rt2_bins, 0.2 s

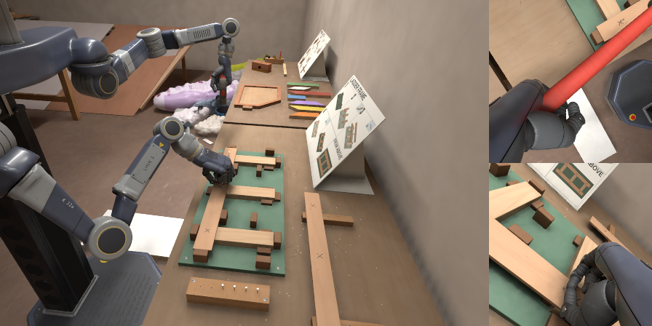R 493 85 36, 14 2 -99, 98 11 14, 0, tips 18 39 106, 19 51 107, 7 44 68, -10 42 60, -21 40 54. L 379 474 200, -73 -25 -64, -68 10 73, 0, tips 34 -65 102, 20 -42 64, 6 -40 64, -10 -37 60, -22 -34 57. Base. Camera 616 -606 573, -7 83 -55, 99 10 3

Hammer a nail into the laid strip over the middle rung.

0 128 127 128 128 128 100 255 128 128 128 128 128 128 128 128 128 128 128 128 128 128 128 128 128 128 128 128 128 255 128 128 128 128 128 128 127 128 129 128 128 128 128 128 128 128 128 128
